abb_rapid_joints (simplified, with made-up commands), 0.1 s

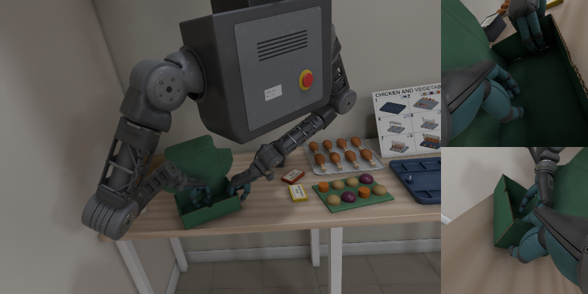R joints 11 43 -85 115 -24 -35 55, 226 -7 24, 12 15 -98, 61 77 19, 7, tips 16 44 121, 24 63 125, 7 69 127, -10 43 55. L joints 5 39 -45 102 61 -52 -54, 333 107 21, 0 0 -100, -9 100 0, 25, tips 15 -27 124, 24 -67 125, 6 -66 125, -10 -40 66. Torso joints 626. Base. Camera -523 441 680, 79 -44 -42, -55 -82 -18
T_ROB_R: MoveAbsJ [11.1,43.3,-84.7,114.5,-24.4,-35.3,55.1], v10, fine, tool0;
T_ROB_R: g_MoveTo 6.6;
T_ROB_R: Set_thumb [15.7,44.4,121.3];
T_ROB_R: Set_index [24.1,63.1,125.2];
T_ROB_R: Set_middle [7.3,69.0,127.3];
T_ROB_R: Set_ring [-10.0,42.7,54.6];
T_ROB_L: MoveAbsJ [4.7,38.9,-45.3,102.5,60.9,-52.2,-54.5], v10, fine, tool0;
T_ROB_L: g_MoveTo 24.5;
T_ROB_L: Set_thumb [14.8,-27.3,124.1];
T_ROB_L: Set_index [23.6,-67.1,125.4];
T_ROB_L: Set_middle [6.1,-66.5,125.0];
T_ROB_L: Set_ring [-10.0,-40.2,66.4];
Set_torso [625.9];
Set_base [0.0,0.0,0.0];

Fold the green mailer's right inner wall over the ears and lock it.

T_ROB_R: MoveAbsJ [10.0,44.9,-84.5,116.4,-29.1,-34.3,57.9], v80, fine, tool0;
T_ROB_R: g_MoveTo 0.0;
T_ROB_R: Set_thumb [16.4,46.6,120.8];
T_ROB_R: Set_index [23.1,58.6,124.2];
T_ROB_R: Set_middle [6.3,59.1,123.7];
T_ROB_R: Set_ring [-10.2,43.2,55.8];
T_ROB_L: MoveAbsJ [4.7,38.8,-45.4,101.9,60.6,-52.1,-54.5], v30, fine, tool0;
T_ROB_L: g_MoveTo 24.4;
T_ROB_L: Set_thumb [15.0,-27.4,124.1];
T_ROB_L: Set_index [23.9,-65.8,125.3];
T_ROB_L: Set_middle [6.1,-65.9,125.3];
T_ROB_L: Set_ring [-9.8,-40.7,65.9];
